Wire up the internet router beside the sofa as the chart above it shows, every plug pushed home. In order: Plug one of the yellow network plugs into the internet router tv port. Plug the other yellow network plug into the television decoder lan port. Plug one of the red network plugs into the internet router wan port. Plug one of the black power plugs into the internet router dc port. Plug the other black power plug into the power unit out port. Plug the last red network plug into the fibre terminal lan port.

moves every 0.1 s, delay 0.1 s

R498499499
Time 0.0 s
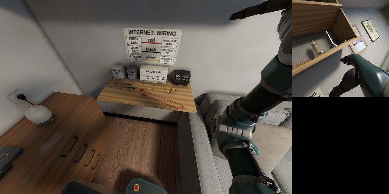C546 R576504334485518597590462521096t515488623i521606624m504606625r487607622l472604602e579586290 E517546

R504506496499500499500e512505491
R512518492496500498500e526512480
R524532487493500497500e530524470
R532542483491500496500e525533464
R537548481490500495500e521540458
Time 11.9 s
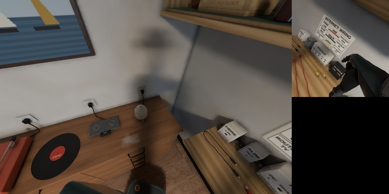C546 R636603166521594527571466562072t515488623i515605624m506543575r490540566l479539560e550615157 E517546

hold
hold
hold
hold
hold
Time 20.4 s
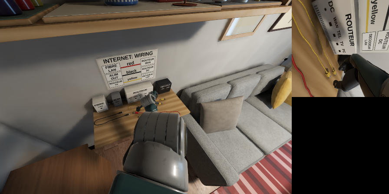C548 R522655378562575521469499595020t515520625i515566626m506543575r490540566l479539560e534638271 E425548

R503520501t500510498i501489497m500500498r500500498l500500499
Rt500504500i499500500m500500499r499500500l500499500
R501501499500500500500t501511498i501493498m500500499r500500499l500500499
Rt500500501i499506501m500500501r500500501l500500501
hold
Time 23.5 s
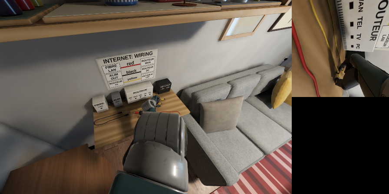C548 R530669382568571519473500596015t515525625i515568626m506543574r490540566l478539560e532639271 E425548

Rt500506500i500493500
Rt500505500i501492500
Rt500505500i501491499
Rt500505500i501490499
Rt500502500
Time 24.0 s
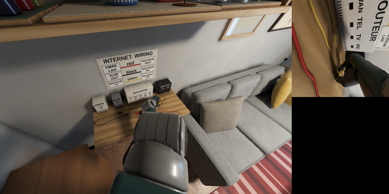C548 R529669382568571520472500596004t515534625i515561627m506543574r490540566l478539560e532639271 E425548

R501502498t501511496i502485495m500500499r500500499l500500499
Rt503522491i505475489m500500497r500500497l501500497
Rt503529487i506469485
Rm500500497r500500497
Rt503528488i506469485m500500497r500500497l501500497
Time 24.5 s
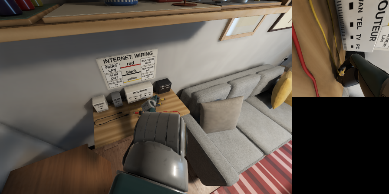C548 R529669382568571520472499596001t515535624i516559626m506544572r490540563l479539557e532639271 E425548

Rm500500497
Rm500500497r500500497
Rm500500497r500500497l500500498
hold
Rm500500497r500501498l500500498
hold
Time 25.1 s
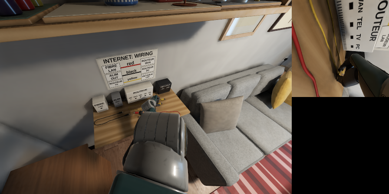C548 R530669382568571520472499596001t515535624i516559626m507544566r490540558l479539553e532639271 E425548

R499497498500497500500m500500497r500501498l500501498
R496488499499492500500
R492481500500485500500
R490481500500478500500t503521492i504476490m500501499r499501499l500501499
R489487499500473500500t503517494i503480492
R488490500500471500500t503520492i504477490r499502499l500501500
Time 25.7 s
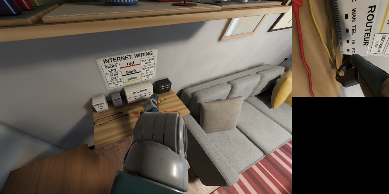C548 R527665382565571529459500591001t515535624i516559626m507544563r491541557l479540551e541636269 E425548

R488493500500471500500t503523491i505474489l500501500
R488495500500471501500t503526489i505472487
R488496500499471501500t504529487i506470486
R488497501499470501500
R488497501500470500500
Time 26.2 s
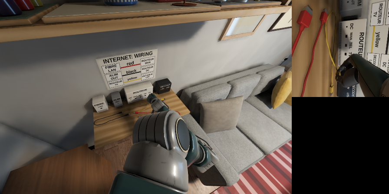C548 R519661383540570558418500557002t515535624i516558626m507545563r490543556l478542551e566621274 E425548

R488498501500471501500t504528488
R489498501500475501500
R492498501499482500500
R494499500499487500500e509465530
R495499500500490500500t503521492i505476490e503479520
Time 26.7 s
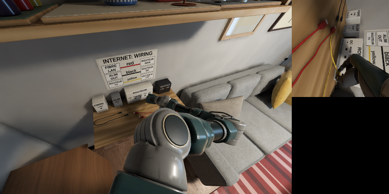C548 R513660384511571570401501516001t515535624i516559626m507545563r490543556l478542551e584593292 E425548

R496500500500491500500t502513496i503484495e501487514
R496499500500491500500e499492511
R496500501500490500500e498495510
R495499501500489500500i502484494e497498508
R494499501500489500500e496508502
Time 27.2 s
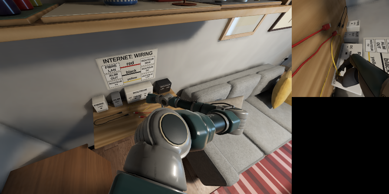C548 R511660384500571570400501500002t516534624i516559627m507545563r490543556l478542551e585587297 E425548

R493499500500488500500e493521494
R492499500500488500500e489531489
R492499500500485500500e485533492
R491500501499484500500e483531497
R492500501499485500500t502517494i503484494e483526501
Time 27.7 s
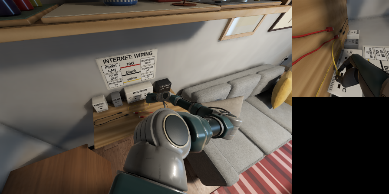C548 R507660385484571569403500477003t516534625i516558626m507545563r490543556l478542551e581596295 E425548

R494499501500488500500t502515495i503485495e486520503
R497499500500493500500e491511503
R498500499t501515495
R499500499500500499500
hold
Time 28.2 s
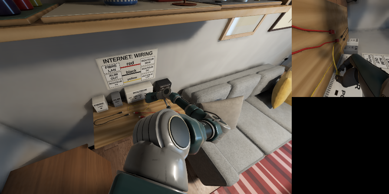C548 R505659385472571565408500460002t516534624i517559627m507545563r490543556l478542551e576604295 E425548

hold
R497499502499500502500
R494499507499500507500
R493499508499500507500
R495500504499500504500
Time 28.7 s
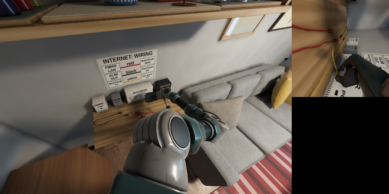C548 R504659387469570564408496460002t515534624i517559627m507545563r490543556l478542551e575606296 E425548

R498499501500500501500
R499499499t503514495
hold
hold
hold
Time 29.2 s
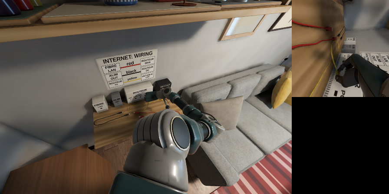C548 R503659388467569564409493460002t516534624i517559627m507545563r490543556l478542551e573608296 E425548

R499499500
R498499504
R497499507
R496500507
R496500505
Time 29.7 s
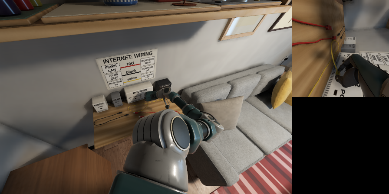C548 R503659389467569564409493460002t516534624i517559627m507545563r490543556l478542551e573608297 E425548

hold
hold
Rt501517495i502481493
Rt501514496i501484494
Rt501516495i502482493
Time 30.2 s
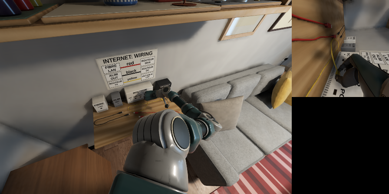C548 R502659391467569564409493460002t517535624i517559627m507545563r490543556l478542551e572608299 E425548

R500500501500498500500t502523491i504475489
R501500501500495500500t503528488i506471486
R500499503500494500500t504531486i506467484
R498499507500494500500t504534483i506465481
R496498510500495500500t504536482i507463480
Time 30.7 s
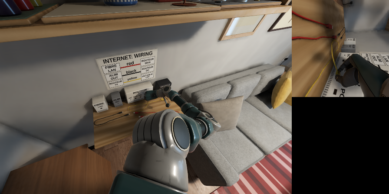C548 R502659391463570562411492455001t517535624i516558626m507545563r490543556l478542551e571608300 E425548

R495498512500495500500t504535482i508463479
R494499513500496500500t503534483
R493498514501498500500
R493498514
hold
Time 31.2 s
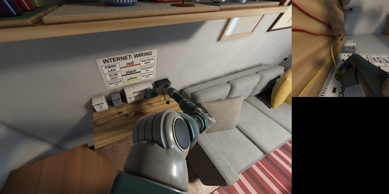C548 R501659395459570558415492448000t520537624i516559626m507545563r490543556l478542551e567607307 E425548

hold
hold
hold
R497499505t498523490i505471487
R497499504t499507498i501491498
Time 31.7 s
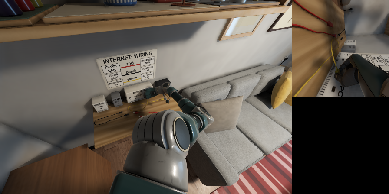C548 R501659396459570558415493448000t522537623i515560626m507545563r490543556l478542551e567607308 E425548

R498499503t500499500i500501500
R498499502i499501500
Rt499498500i499501499
R499497497t499498500i499501500
R500485495t498494500i499506499m500500502r500499502l500499501
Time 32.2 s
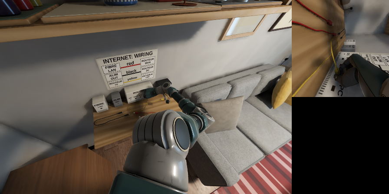C548 R501659395459570559414493449004t522535624i515562627m507545563r490543556l478542551e567607306 E425548

R502473493500502500500t495490500i499508498m500499505r500499504l501498504e514487496
R506472492500510499500t495492501i500505499m500497506r500498507l501497504
R510480492500519499500t495497501i500501500m500499506l501499505e518494476
R513490492500526499500r500500503e510507468
R513496495500528499500i500498500m500501504r500500502l500500503e507508470
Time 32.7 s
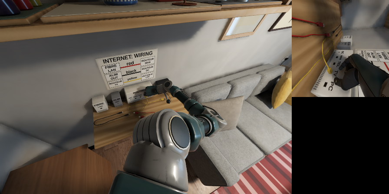C548 R505649393471570565407494465015t516526625i515569626m507543570r490540562l478539556e575603301 E425548

R512501497500529499500r500500502e508501478
R511502499500529499500r500500502l500500502e507498484
R510502498500529499500m499500502r500500502e496513481
R509502498500528500500l501500501e478536475
R510504499500529499500e461551472
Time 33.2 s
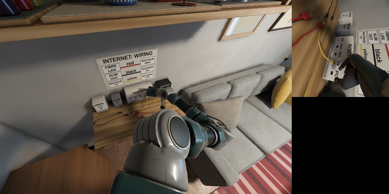C548 R513650392507571570401495514014t515527625i515568626m506543573r490541565l478539559e577605288 E425548

R511505500500530498500
R512505501500530498500
R512506501499530498500
R513506501499530498500
R513507502499530498500
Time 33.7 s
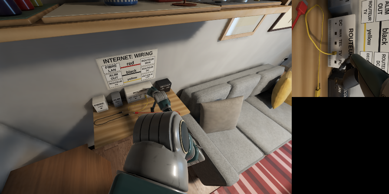C548 R521652393540572557421497561013t515527625i515568626m506543574r490541566l479539559e555629277 E425548

R513508502499530498500
R513509502499529498500
R511509501499526497500
R511511501499523497500
R510516502499520498500
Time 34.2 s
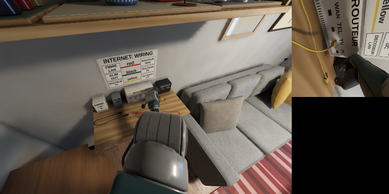C548 R528656393564571530458499591013t515527625i515568626m506543574r490541566l479539559e527639278 E425548

R508520502500516499500
R505515501500509499500
hold
R501501499
hold
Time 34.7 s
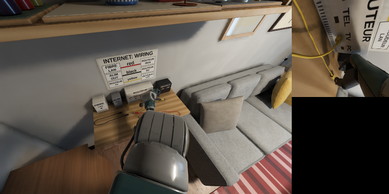C548 R532662394569570517476500597013t515527625i515568626m506543574r490541566l479539559e517640281 E425548

hold
R506505499500499500500t500499500i500501500
R513511499500497500500
R517515500
R515515501
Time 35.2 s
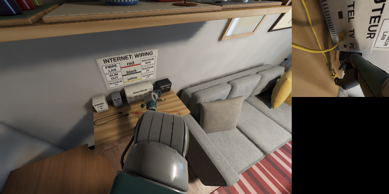C548 R535665394569570519474500596015t515526625i515568626m506543574r490541566l479539559e519640280 E425548

R510512501500500501500
R507508501
R504503500
hold
Rt500499500
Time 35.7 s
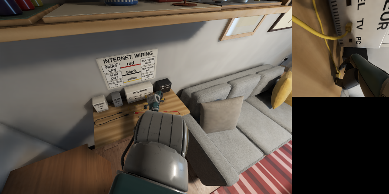C548 R539669395568571519473500596015t515526625i515568626m506543574r490541566l479539559e522640280 E425548

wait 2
Rt500506500i500494500
hold
Ri501493500
Rt501506500i501492500
Ri501491500
Rt500505500i501490499
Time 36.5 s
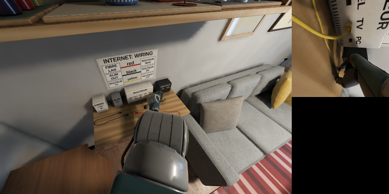C548 R539669395568571519473499596007t515532625i515565627m506543574r490541566l479539559e522640280 E425548

R500502498t500505500i502489499
Rt501506498i502488497
Rt502517494i504479492m500500497r500500498l500500498
Rt503527488i506470486r500500497
Rt503529487i506469485m501500497l501500497
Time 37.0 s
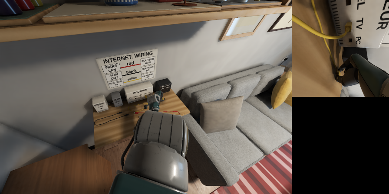C548 R539669395568571519473499596002t515534625i515559627m506543574r490541565l479539559e522640280 E425548

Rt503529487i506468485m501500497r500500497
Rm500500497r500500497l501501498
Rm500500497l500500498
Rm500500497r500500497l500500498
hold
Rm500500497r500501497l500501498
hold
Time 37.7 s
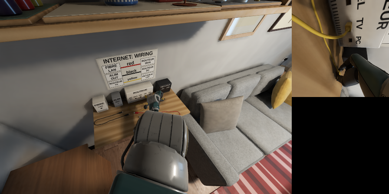C548 R539669395568571519473499596001t515536624i515559627m507544566r490541559l479540554e522640280 E425548

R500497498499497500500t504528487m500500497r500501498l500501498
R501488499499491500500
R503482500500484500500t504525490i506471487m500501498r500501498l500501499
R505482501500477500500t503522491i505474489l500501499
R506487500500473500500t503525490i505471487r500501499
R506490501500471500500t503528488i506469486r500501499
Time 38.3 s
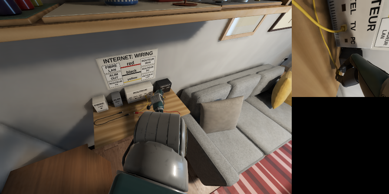C548 R539664396563571532455500589001t515536624i515559627m507545563r490542556l478541551e535637278 E425548

R505493501500471501500t503529487i506468485
R505494502500470501500t504529487e572453509
R505495502499471501500e570442516
R505496502500472500500
R504496503500475501500
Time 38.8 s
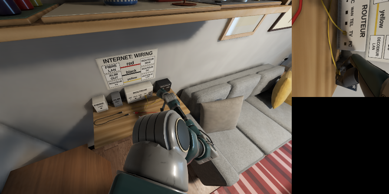C548 R540661398543570557420501560001t515536624i516559627m507545563r490543555l478542551e569618279 E425548

R504497502500481501500e540425539
R504499501499488500500e522442535
R503500500499492499500t503524490i505473488e509467522
R502499500500492499500t502516495i503481493e503486511
R500498500500491500500t502514495i503483494
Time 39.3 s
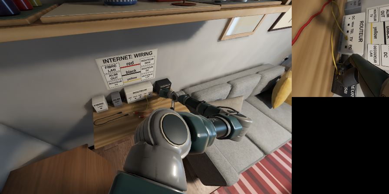C548 R541661399522571567405501530001t515536624i516559627m507545563r490543555l478542551e586588293 E425548

R499499500500489500500
R500499501499483500500t502515495
R503500502499476500500e476540500
R504500503499473500500t502517494i503482493
R504500503500473500500t502520493i503479492
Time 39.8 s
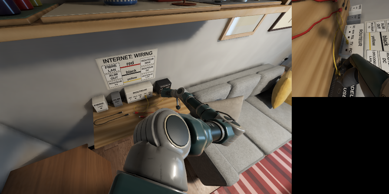C548 R542660400503571570400501503002t516535625i516559627m507545563r490543555l478542551e581599291 E425548

R503498504500476500500t502523491i503476490
R502498503499479500500t502522492i502477491
R501498502499483499500t502519494i502480493
R501499501500487499500t503515495i497483493
R500499500500492500500t508514496i492483493
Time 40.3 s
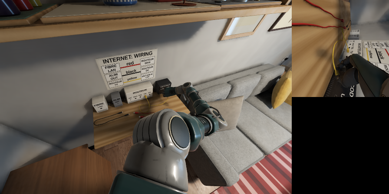C548 R543660402475571566407501464000t512537624i527556627m507545563r490543555l478542551e575602302 E425548

Rt509515495i499483493
R499499500i501484495
hold
Rt500517494
hold
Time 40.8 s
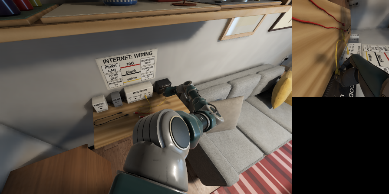C548 R544660402470571564409500458002t520535625i515559627m507545563r490543555l478542551e573601305 E425548

Rt498515495i503483494
hold
hold
hold
R497499503500496499500
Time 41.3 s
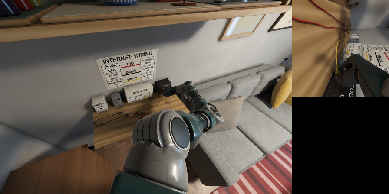C548 R544660402470571564409500458002t519535625i515559627m507545563r490543555l478542551e573601305 E425548

R495499507500492499500
R494498510500491499500
R495499507500492499500t498515495
R497499503
hold
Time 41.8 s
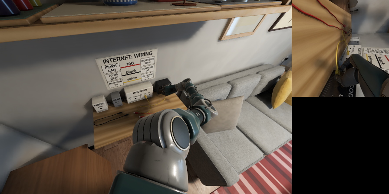C548 R542659405465571561414502448002t518535625i515559627m507545563r490543555l478542551e569599313 E425548

hold
hold
R498499499
hold
R498498499
R498498499
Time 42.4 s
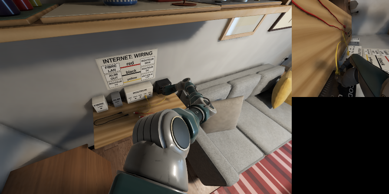C548 R542659406464571560415502447002t517535625i515559627m507545563r490543555l478542551e569599314 E425548

R497498502t498515495i503482494
R495499506
R495499507
R496499505
R496498504t500518494i503479492
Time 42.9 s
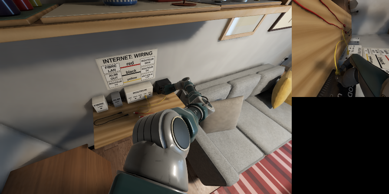C548 R541659407464571560415502447002t516535625i515559627m507545563r490543555l478542551e567598317 E425548

Rt501521492i504477490
Rt501523491i505474489
Rt501526489i505472488
Rt502529488i502470486
Rt503530487i505469485
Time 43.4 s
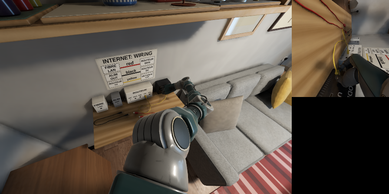C548 R541659408464572560415502447002t515535625i517558627m507545563r490543555l478542551e566598318 E425548

R497499499t503529487
R498499495
R499499494
hold
Rt502521492i504477490
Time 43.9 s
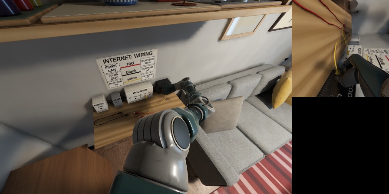C548 R541659407464571560415502447001t515535624i516558627m507545563r490543555l478542551e568599315 E425548

Rt502514495i503484494
Rt502515495
R499499498
hold
hold
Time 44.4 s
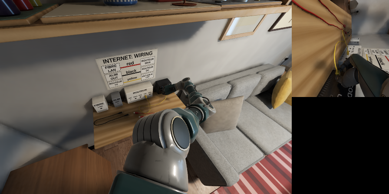C548 R541659406464571560415502447002t515535624i516559627m507545563r490543555l478542551e568599315 E425548

R500499498499502502500
R502500497498505506500
R502501497498505506500
hold
R499499499t503516495
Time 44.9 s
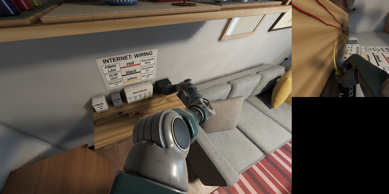C548 R543659406463570561413496451002t515534625i516559627m507545563r490543555l478542551e568600314 E425548

R499499499500500500500
hold
hold
hold
hold
